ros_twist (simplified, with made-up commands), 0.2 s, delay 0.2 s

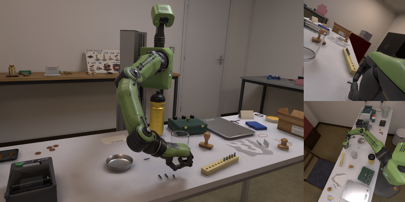R 319 -605 771, 27 28 -92, 82 44 37, 0, tips 18 37 107, 19 53 108, 7 44 68, -10 41 60. Base. Camera 403 -1352 1196, -27 93 -24, 96 28 4

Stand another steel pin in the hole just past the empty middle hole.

twist: {linear: {x: 0.083, y: 0.084, z: 0.034}, angular: {x: -0.51, y: -0.61, z: 0.68}}
gripper: {position: 0.000}
thumb: {thumb_x: 0.000, thumb_y: 0.000, thumb_z: 0.000}
index: {index_x: 0.005, index_y: -0.001, index_z: -0.004}
middle: {middle_x: 0.000, middle_y: 0.000, middle_z: 0.000}
ring: {ring_x: 0.000, ring_y: 0.000, ring_z: 0.000}
cmd_vel: {linear: {x: 0.000, y: 0.000}, angular: {z: 0.00}}
